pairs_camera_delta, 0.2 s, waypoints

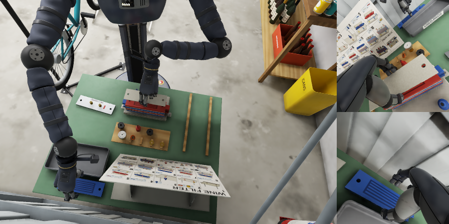R -370 298 837, -7 43 90, -17 89 -43, 64, tips 15 7 124, 24 85 125, 7 86 125, -10 40 66, -21 39 59. L -102 -68 925, -7 44 89, 15 -88 45, 50, tips 15 -14 125, 23 -79 125, 6 -79 125, -10 -43 56, -22 -42 50. Camera 1751, 8 -43 -90

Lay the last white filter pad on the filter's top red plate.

R: position x=-1 y=+3 z=+8 rotation rx=-0.7 ry=-1.0 rz=-0.3 grip=-4 thumb thumb_x=-1 thumb_y=+4 thumb_z=+1 index index_x=+0 index_y=+1 index_z=+0 middle middle_x=+0 middle_y=+0 middle_z=+0 ring ring_x=+0 ring_y=+0 ring_z=-1 little little_x=+0 little_y=+0 little_z=+0 | L: position x=+0 y=+2 z=+1 rotation rx=+0.1 ry=+0.0 rz=+0.0 grip=-15 thumb thumb_x=+2 thumb_y=-31 thumb_z=-7 index index_x=-1 index_y=+16 index_z=-3 middle middle_x=-1 middle_y=+15 middle_z=-4 ring ring_x=+0 ring_y=+0 ring_z=+0 little little_x=+1 little_y=+1 little_z=+0
